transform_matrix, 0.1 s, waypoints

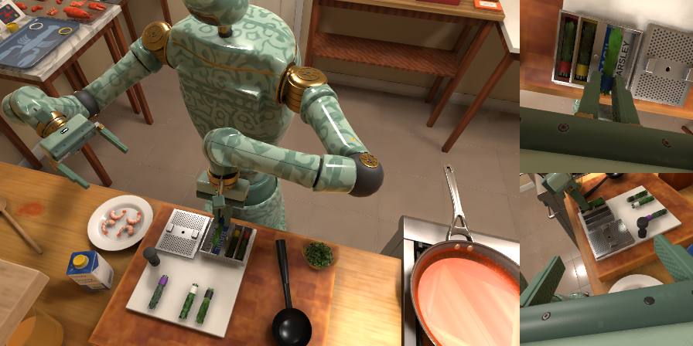R 512 -71 1160, 2 89 -46, 100 -3 -1, 110. L 455 204 1051, 27 6 -96, 22 -97 1, 15. Base. Camera 754 462 1740, -54 -28 -79, -47 88 1
right matrix: 0.018 1.000 0.019 0.512 0.460 -0.026 0.888 -0.071 0.888 -0.007 -0.460 1.160; gripper: 0.110
left matrix: 0.936 0.223 0.273 0.455 0.216 -0.975 0.055 0.204 0.278 0.008 -0.960 1.051; gripper: 0.015
base: 0.000 0.000 0.000

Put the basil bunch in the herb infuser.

right matrix: 0.011 1.000 0.026 0.512 0.454 -0.028 0.891 -0.071 0.891 0.003 -0.454 1.160
left matrix: 0.941 0.223 0.254 0.455 0.217 -0.975 0.050 0.204 0.259 0.008 -0.966 1.050; gripper: 0.013
